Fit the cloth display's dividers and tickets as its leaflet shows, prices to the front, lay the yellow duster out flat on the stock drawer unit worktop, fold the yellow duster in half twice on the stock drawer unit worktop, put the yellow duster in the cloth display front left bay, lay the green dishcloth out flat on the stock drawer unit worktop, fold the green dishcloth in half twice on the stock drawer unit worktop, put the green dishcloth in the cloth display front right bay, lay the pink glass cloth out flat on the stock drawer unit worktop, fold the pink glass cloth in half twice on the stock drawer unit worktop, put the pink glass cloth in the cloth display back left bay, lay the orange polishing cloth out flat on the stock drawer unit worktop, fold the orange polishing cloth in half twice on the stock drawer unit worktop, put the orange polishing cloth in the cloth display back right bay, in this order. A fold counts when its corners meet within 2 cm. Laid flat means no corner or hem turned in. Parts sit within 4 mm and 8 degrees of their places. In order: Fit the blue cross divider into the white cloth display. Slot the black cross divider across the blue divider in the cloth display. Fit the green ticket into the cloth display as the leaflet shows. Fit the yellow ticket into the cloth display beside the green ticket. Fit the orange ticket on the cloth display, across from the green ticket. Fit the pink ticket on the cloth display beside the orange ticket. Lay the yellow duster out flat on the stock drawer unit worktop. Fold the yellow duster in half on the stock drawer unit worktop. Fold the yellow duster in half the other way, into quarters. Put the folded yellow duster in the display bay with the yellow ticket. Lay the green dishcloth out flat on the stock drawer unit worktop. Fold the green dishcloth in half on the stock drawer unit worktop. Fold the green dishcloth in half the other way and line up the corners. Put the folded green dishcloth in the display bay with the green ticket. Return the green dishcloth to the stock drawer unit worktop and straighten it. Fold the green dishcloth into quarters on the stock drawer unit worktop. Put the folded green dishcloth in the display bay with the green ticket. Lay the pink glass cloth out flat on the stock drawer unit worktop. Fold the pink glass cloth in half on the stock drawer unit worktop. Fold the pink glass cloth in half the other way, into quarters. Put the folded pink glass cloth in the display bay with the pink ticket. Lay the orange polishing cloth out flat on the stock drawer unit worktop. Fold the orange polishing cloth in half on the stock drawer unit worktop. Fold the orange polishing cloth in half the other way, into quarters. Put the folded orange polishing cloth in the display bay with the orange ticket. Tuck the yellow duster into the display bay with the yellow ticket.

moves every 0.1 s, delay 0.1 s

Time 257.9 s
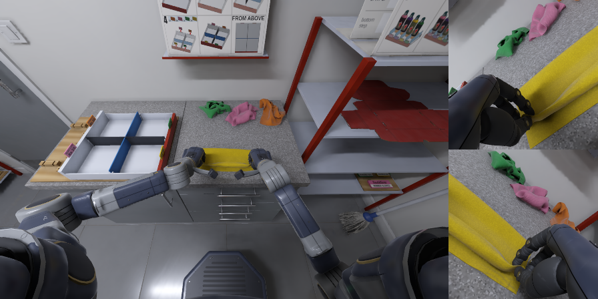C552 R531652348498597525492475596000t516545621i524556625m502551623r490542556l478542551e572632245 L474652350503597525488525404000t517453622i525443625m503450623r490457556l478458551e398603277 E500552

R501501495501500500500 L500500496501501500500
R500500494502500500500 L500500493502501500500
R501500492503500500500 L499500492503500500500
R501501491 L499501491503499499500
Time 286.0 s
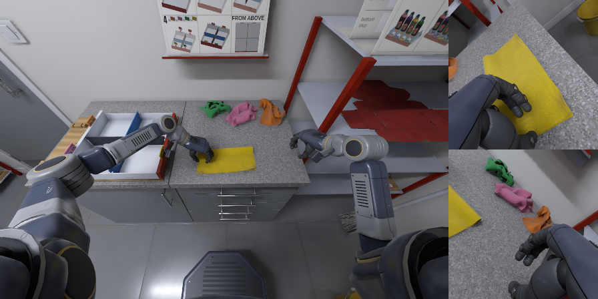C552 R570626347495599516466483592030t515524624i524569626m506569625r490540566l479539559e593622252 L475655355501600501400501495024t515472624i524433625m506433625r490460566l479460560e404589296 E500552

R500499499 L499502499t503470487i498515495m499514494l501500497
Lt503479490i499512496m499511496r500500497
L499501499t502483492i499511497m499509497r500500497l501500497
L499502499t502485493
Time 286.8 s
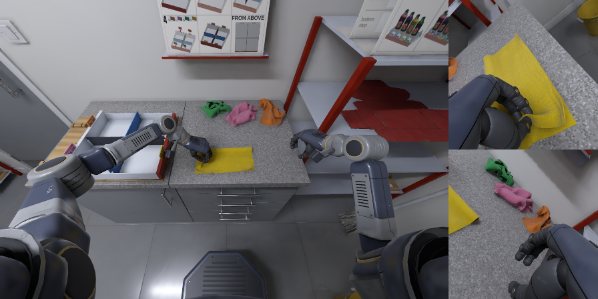C552 R571626347495599516466483592030t515524624i524569626m506569625r490540566l479539559e593622252 L475655355502600501400502495000t517454619i523442624m505444622r490460559l479460554e404589296 E500552

L499503498l500499498
Lt500489496i499508498m499506498r499498499
Lt502477489i497514495m499512495l500499499
Lt502476487i497515494m499512494
Lt503475487i497516494m500512494r500499499
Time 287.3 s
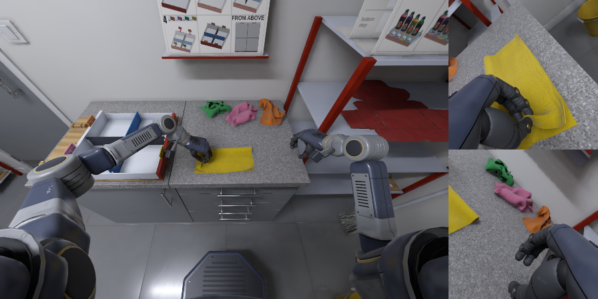C552 R570626347494599516466483592030t515524624i524569626m506569625r490540566l479539559e593622252 L475655355502600501400502495000t517455621i523443624m505446623r490458557l478459551e404589296 E500552

L499503499t503475486m500512493
hold
L499503499t503474486i498518493m498513493
hold
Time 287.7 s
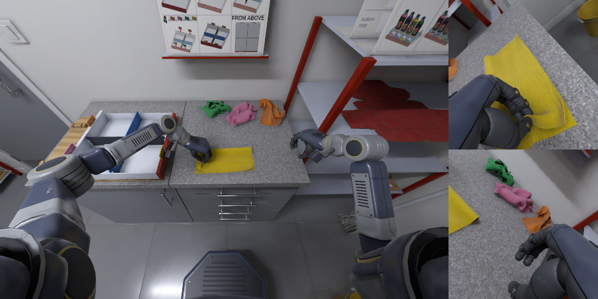C552 R570626347494599516466483592030t515524624i524569626m506569625r490540566l479539559e593622252 L475655355502600501400502495000t517454621i524443625m506446623r490457556l478458551e404589296 E500552

hold
L499503498m501511494
Lt501473485
hold
L499502498500501499500t500475486i494516493m502509495
L499500497500501497500t498487494i495510496m502504498r500501504l501501502
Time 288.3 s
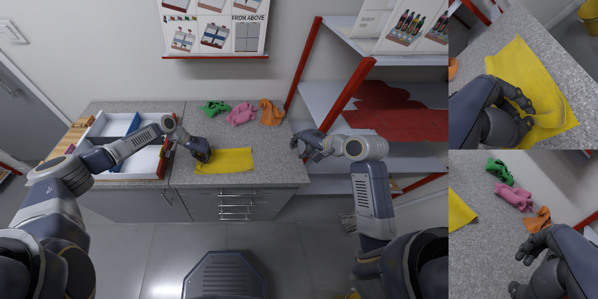C552 R571626347495599516466483592030t515524624i524569626m506569625r490540566l479539559e593622252 L475655355502600501400502495000t519454621i527443625m503450622r490457556l478458551e404589296 E500552

L499499498499500497500t496505501i497501499m502493502l500501504
Lt496512503i498497500m500490503r500502508l501502505
L500501499t495514503m500489503l500501503
L500501498r500501505
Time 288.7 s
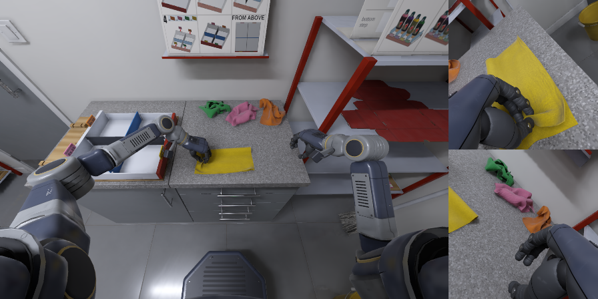C552 R571626347495599516466483592030t515524624i524569626m506569625r490540566l479539559e593622251 L475655355505600500400505496000t517458622i524442625m506445624r490459561l478460555e404590295 E500552

Lt498509501i500496501m500494501l500500502
Lt499508501
Lt500508501m500496500
Lt500507501i500499500l500500502
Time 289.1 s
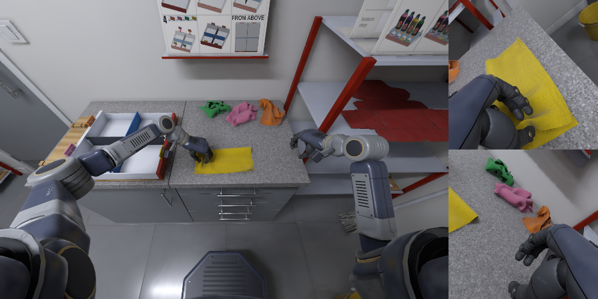C552 R571626347495599516466483592030t515524624i524569626m506569625r490540566l479539559e593622252 L475655355505600500400505496016t514468624i524437626m506436626r490460566l478461558e404590295 E500552

Lt500510501i500496500m500496500
Lm500498500
Lt501508501m500499500l501500500
L499501499m500501500
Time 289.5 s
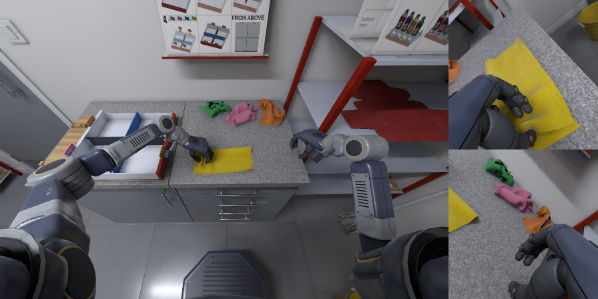C552 R570626347494599516466483592030t515524624i524569626m506569625r490540566l479539559e593622252 L475655355505600500400505496026t514474624i524434626m506433625r490460566l478461560e404590295 E500552

Lt501508500i500497500m500498500
hold
L498501499
hold
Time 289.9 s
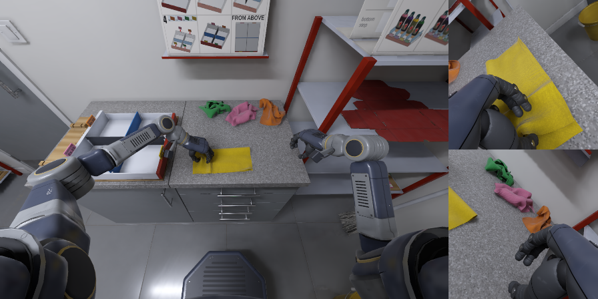C552 R571626347494599516466483592030t515524624i524569626m506569625r490540566l479539559e593622252 L475655355505600500400505496033t515479624i524431626m506431625r490460566l479461559e404590295 E500552

Lt501505501i500498500m500497500
Lm500496500
hold
L499501499t501502500m500498500
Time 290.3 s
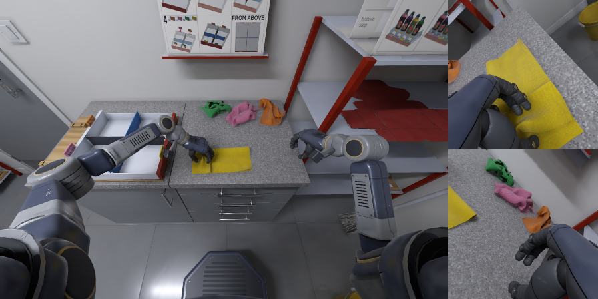C552 R570626347494599516466483592030t515524624i524569626m506569625r490540566l479539559e593622252 L475655355505600500400505496038t515481625i524429626m506428625r490460566l479461559e404590295 E500552

hold
Lt501501500i500502500
Lt500493499i500504499m500503499r500500499
Lt501486498i499507498m500506498r500500497l500500497
Lt501482497i499508498m500508498
Lt501488498r500500497
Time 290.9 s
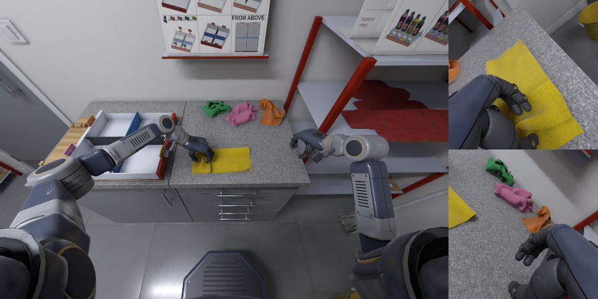C552 R571626347495599516466483592030t515524624i524569626m506569625r490540566l479539559e593622252 L475655355505600500400505496024t516472623i523435624m506432624r490460564l479461558e404590295 E500552

L500499499t500497499i500502500m500503500r500500497l501499498
Lt499513503i501491502m500494502r500500502l500500502
Lr500499503l500500502
Lt499510502
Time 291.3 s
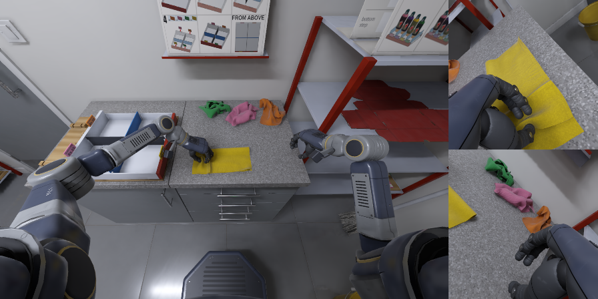C552 R571626347495599516466483592030t515524624i524569626m506569625r490540566l479539559e593622251 L475655355505600500400505496017t516468622i523436624m506434624r490460562l479460556e404590294 E500552

Lt500505501r500500502l500500502
Lt500504500m500499500
Lt500504500
R499500499500499500500
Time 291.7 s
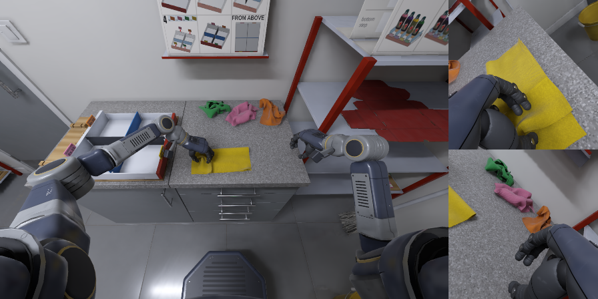C552 R571626347494599516466483592030t515524624i524569626m506569625r490540566l479539559e593622252 L475655355505600500400505496033t515477624i524429626m506429625r490460566l479460560e404590295 E500552

R495502499500496500500 L499499499
R490504500500493500500 L499497499t500501500i500501500
R483506501499489500500e506494506 L500495499501500501500t501493499i499504499m500503499r500500499l500500499
R479508502498486499500 L500494499501500502500t501485497i499508498m500506498r500500497l500500498
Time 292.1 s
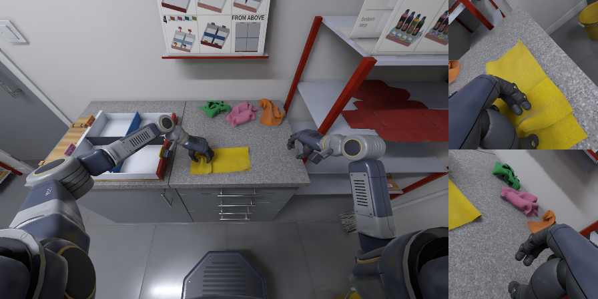C552 R566628347493599514456484588030t515524624i524569626m506569625r490540566l479539559e594621253 L475654355504600500400504496033t515478624i524431625m506429625r490460566l478460559e404589295 E500552

R479508501499484499500 L500493499500500502500t502478494i499511497m500510497l501500497
R479508501499484499500 L501493498t500500501i500500501m500500501r500500501l501501501
R476508501499485499500 L500495497500500501500t499511503i501494502m500496502l500500502
R473508501499485499500 L498498496500500502500l500500502
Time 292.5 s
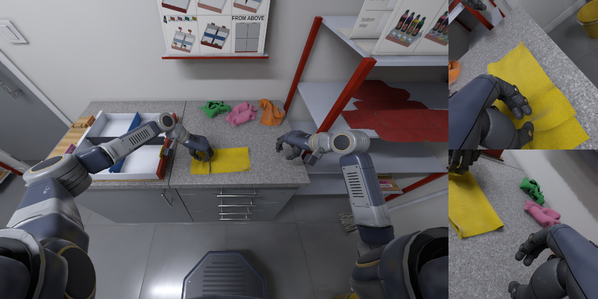C552 R556632348492599510436487576030t515524624i524569626m506569625r490540566l479539559e596619258 L475652354502600500400502496020t516469623i523434625m506433625r490460565l479461559e403588295 E500552

R472509502499484498500 L498499495
R472509502499484498500 L499499495500500501500
R472509502499485498500 L499499495500500502500i500499500
R473510502499485498500 L498499495
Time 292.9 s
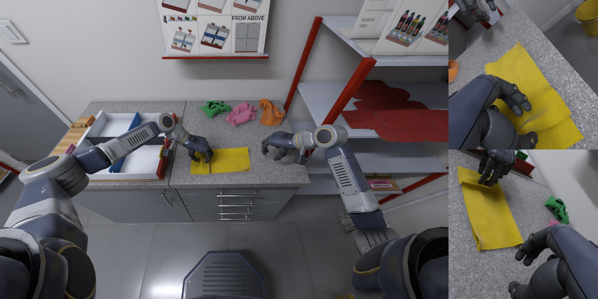C552 R544636349493600506420491559030t515524624i524569626m506569625r490540566l479539559e596616266 L474652353499600500400499496030t515476624i524431626m506431625r490460566l479461560e402587295 E500552

R473510501499485498500 L498499495500500501500
R472509501499485499500e498490523 L498499495500500502500
R472509501499485499500 L499499495
R473509502499485498500 L499499494500500501500
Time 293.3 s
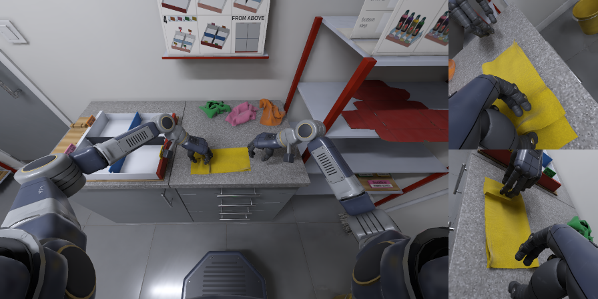C552 R532641350495600503408494539030t515524624i524569626m506569625r490540566l479539559e595613276 L473651351497600500400497496030t515476624i524431626m506431625r490460566l479461560e401586294 E500552

R473509502499484498500 L499499494500500501500
R473510501500484499500 L498499494500500502500
R476516500500485499500 L498501492500500503500
R481522500500486499500 L498504489500500504500e497494500
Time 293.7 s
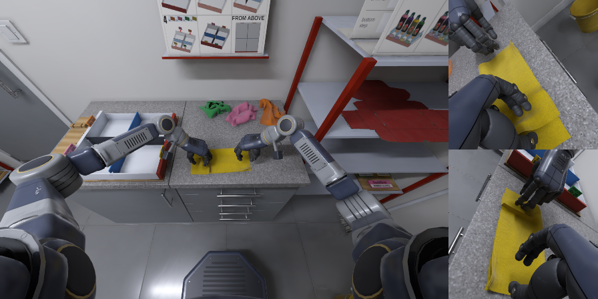C552 R521647351497600501401497515030t515524624i524569626m506569625r490540566l479539559e589610285 L473652348494600500400494496030t515476624i524431626m506431625r490460566l479461560e400585293 E500552

R487521500500489499500 L499504489500500504500
R492516499500492500500 L499502491500500503500
R497509499
R500502499500499500500
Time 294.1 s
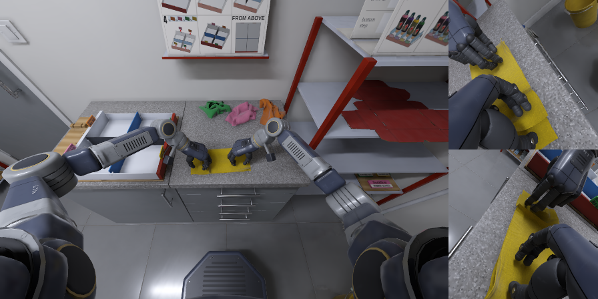C552 R517654351498600500400498503030t515524624i524569626m506569625r490540566l479539559e585610289 L472653345490599500401490496030t515476624i524431626m506431625r490460566l479461560e399583293 E500552

hold
hold
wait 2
L501500498
hold
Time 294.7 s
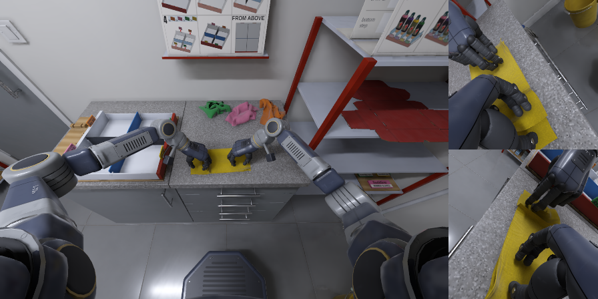C552 R517654351498600500400498503030t515524624i524569626m506569625r490540566l479539559e585609289 L472653345490599500401490496030t515476624i524431626m506431625r490460566l479461560e399583293 E500552

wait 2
R500500498
R500502499
R500503499
R500503499
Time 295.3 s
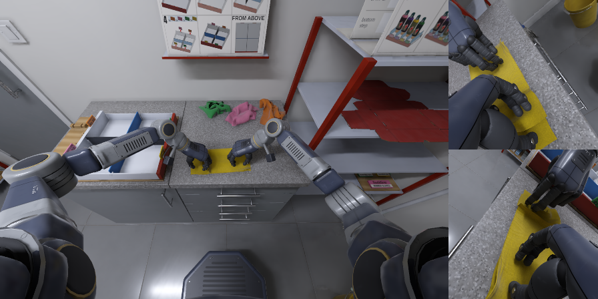C552 R517655351498600500400498503030t515524624i524569626m506569625r490540566l479539559e585610289 L472653345490599500401490496030t515476624i524431626m506431625r490460566l479461560e399583293 E500552

R500504499
R500504499
hold
R500504499
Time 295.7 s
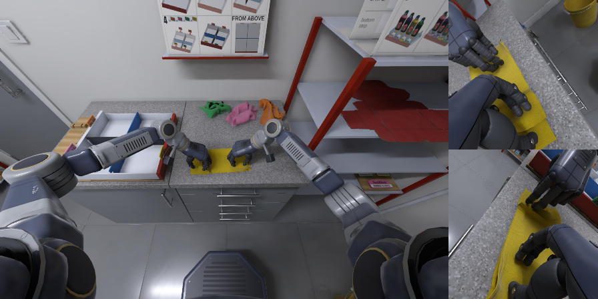C552 R517655351498600500400498503030t515524624i524569626m506569625r490540566l479539559e585610289 L472653345490599500401490496030t515476624i524431626m506431625r490460566l479461560e399584293 E500552

hold
hold
L501501499
Rt499501500 L501504499
L500505500
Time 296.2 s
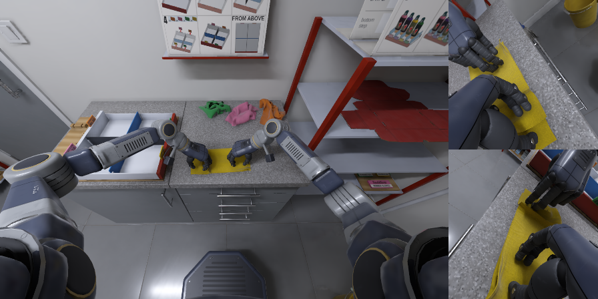C552 R517655351498600500400498503030t515524624i524569626m506569625r490540566l479539559e585610289 L472654345490599500401490496030t515476624i524431626m506431625r490460566l479461560e399584293 E500552

hold
L499501500
R500503498
L497501500
R500503499 L493501499
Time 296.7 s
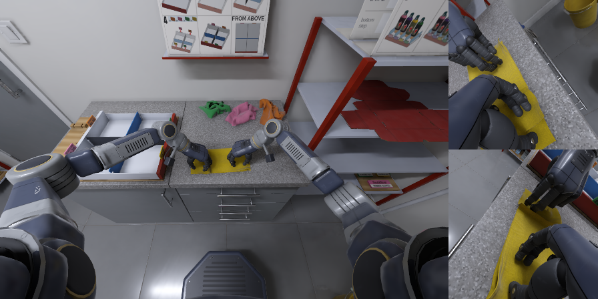C552 R517655351498600500400498503030t515524624i524569626m506569625r490540566l479539559e585610289 L472655345490600500401490496030t515476624i524431625m506431625r490460566l479461560e399585293 E500552

L491500499
L490500499
L489500500
L490500500
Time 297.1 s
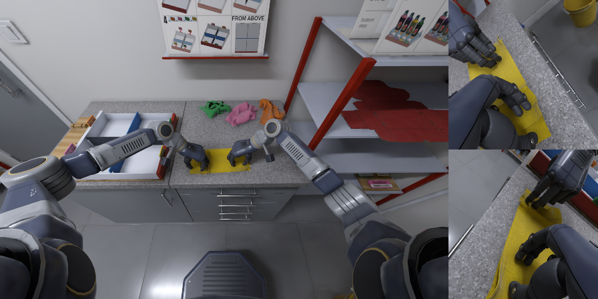C552 R517655351498600500400498503030t515525624i524569626m506569625r490540566l479539559e585610289 L468654345490600500401490496031t515476624i524430626m506431625r490460566l479461560e397585291 E500552

L491500500
L491500499i500502499
L490500499
L490499499
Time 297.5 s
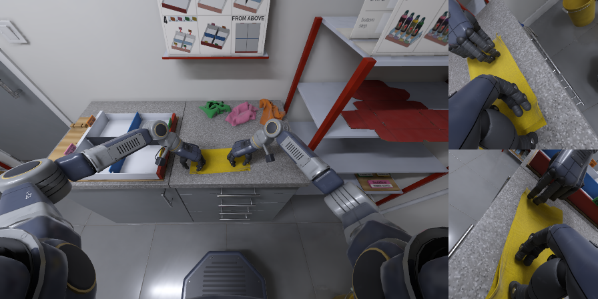C552 R517655351498600500400498503030t515525624i524569626m506569625r490540566l479539559e585610289 L464654345490599500401490496030t515476624i524431625m506431625r490460566l479461560e395585289 E500552

L493499500
hold
Li500499501
hold
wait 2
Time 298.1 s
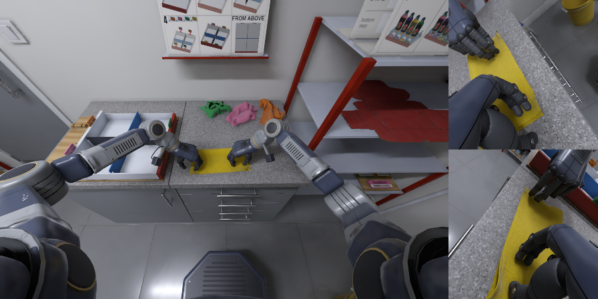C552 R517655351498600500400498503030t515524624i524569626m506569625r490540566l479539559e585610289 L462654345490599500401490496030t515476624i524431626m506431625r490460566l479461560e395585288 E500552

R500496499t500499501 L499491499500499499500
R498489499 L497482500500497498500
R489486500501500500500 L492475501500496497500
R479487500t500500499 L488470500500495496500e489488492
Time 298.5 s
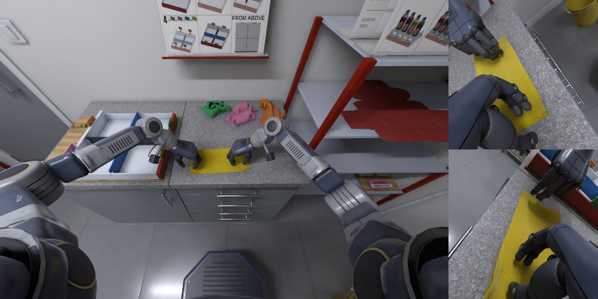C552 R516652351498600500400498503031t515523625i524569626m506569625r490540566l479539559e585609289 L461649345492600500401492493030t515476624i524431626m506431625r490460566l479461560e393584287 E500552

R472490500500499499500 L485468500500495496500
R470493500500499498500 L483469501500495497500
R469494500500499498500 L483469501500495497500
R468494501 L483470502500495497500e490488491
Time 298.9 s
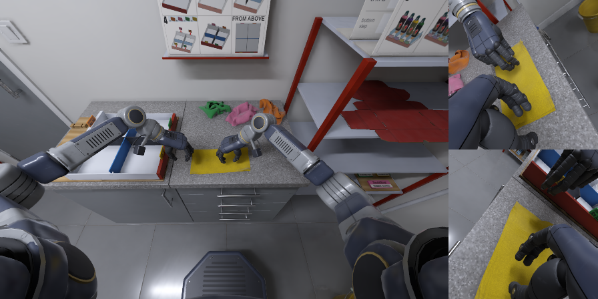C552 R504649352500600500400500501031t515524624i524569626m506569625r490540566l479539559e580607295 L455636346497600500401497485030t515476624i524431626m506431625r490460566l479461560e388579282 E500552

R467496501500499499500e480490517 L481474501500496498500
R466499501e478489516 L479478500500497499500
R466501501501500499500 L477481499500497500500
R466503500501500499500 L477482499500496500500
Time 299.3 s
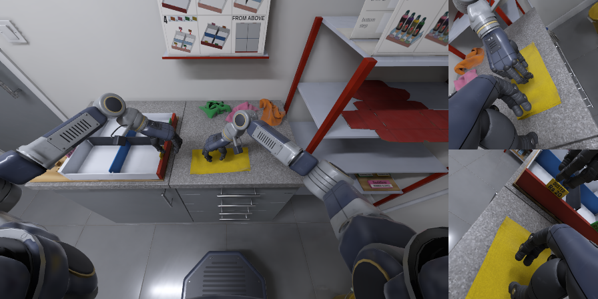C552 R487648352503600500400503500031t515524624i524569626m506569625r490540566l479539559e568602303 L445624346500600500402500479030t515476624i524431626m506431625r490460566l479461560e383573276 E500552

R466502501500499499500 L477482499500496500500
R467503501500499499500 L476482499500497501500
R470507501 L474483499500498501500e495490493
R475511500501500499500 L474485499500498500500e496491494
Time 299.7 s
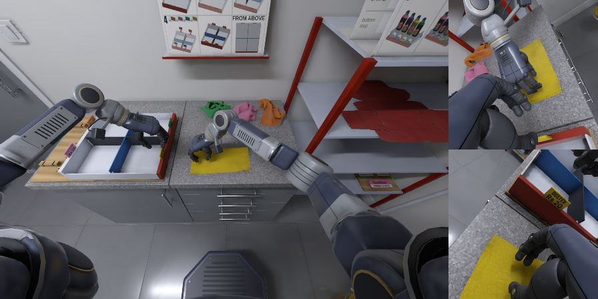C552 R472650353504600500400504499031t515524624i524569626m506569625r490540566l479539559e555599307 L433616346500600500403500474030t515476624i524431626m506431625r490460566l479461560e380570271 E500552

R483512500 L478489499e497494496
R490510500 L484493499
R496506500 L493497499
L499498499
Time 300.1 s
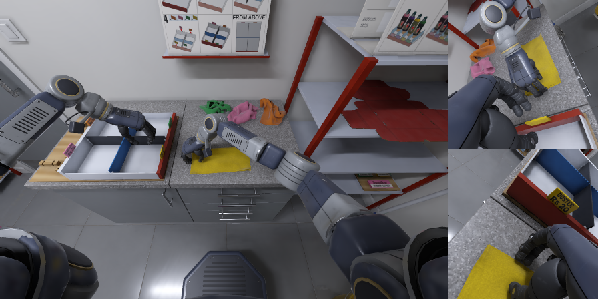C552 R467654353505600500400505499031t515524624i524569626m506569625r490540566l479539559e549598307 L426613346500600500404500473030t515476624i524431626m506431625r490460566l479461560e379568269 E500552

hold
hold
hold
hold
R501501498
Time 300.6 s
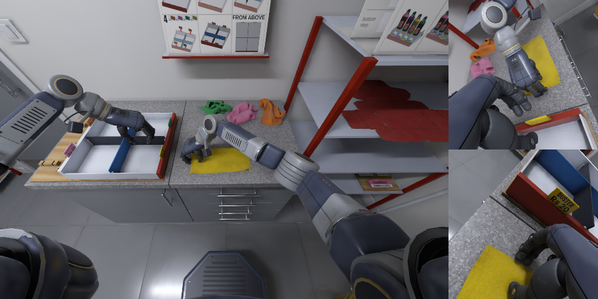C552 R466654353505600500400505499031t515524624i524569626m506569625r490540566l479539559e549598307 L426613346500600500404500473030t515476624i524431626m506431625r490460566l479461560e379568269 E500552

R501503498
R501503499
R502504499i500501500
R502505499
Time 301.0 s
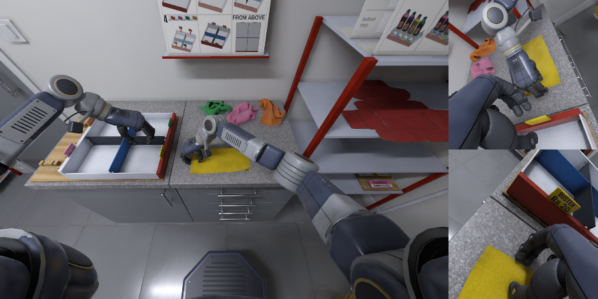C552 R466655354505600500400505499030t515524624i524568625m506569625r490540566l479539559e549598307 L426613346500600500404500473030t515476624i524431626m506431625r490460566l479461560e379568269 E500552

Ri500502500
Rm500501500
hold
Ri500503501
hold
Ri500504501m500501501
R503504499500500500500
Rt500503501i500500501m500498501
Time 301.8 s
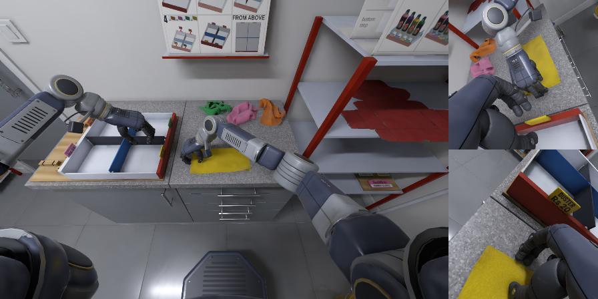C552 R466655354504600500400504499030t515524624i523568625m506569625r490540566l479539559e549599307 L426613347500600500404500473030t515476624i524431626m506431625r490460566l479461560e379568270 E500552

R503504499t501508499i500498500m500496499l500500499
R504504499t502519495i499492498m500491497r500500497l500500497
R505504499t503529489i498484495m499486494
R505504499t503530487i498482495m499485494r500500497l501500497
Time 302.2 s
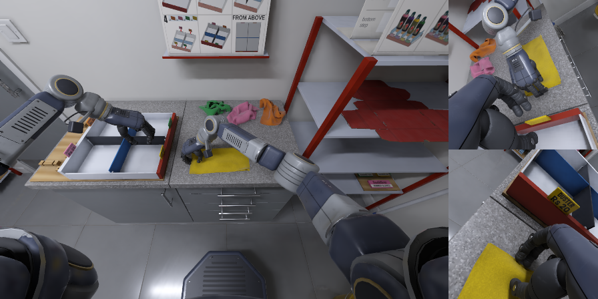C552 R466655354503600500400503499019t516532623i523567625m506565624r490540565l479539558e550599307 L426613346500600500404500473030t515476624i524431626m506431625r490460566l479461560e379568270 E500552

R505503499i499487496m499489496r500500497l501501498
R505502498t502517492i499488496m500491497l501501498
R505504498t502518491i498486496m500491497r500500497l500500498
R504504498t502519490m500490496r500500497l500500498
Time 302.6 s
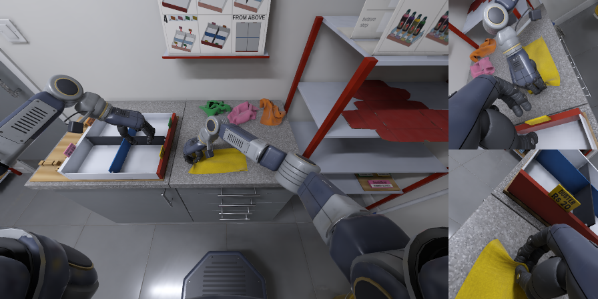C552 R468655354504600500400504499000t517546619i523559623m506555621r490540561l479540555e551599307 L426613346500600500404500473030t515476624i524431626m506431625r490460566l479461560e379568269 E500552

R505505498t502520490i497485495m499489496l500500498
R506505498t502521489i497484494m499489495r500501498l500501498
Rt502522489i498483494m500488495
Ri498482493l500501499
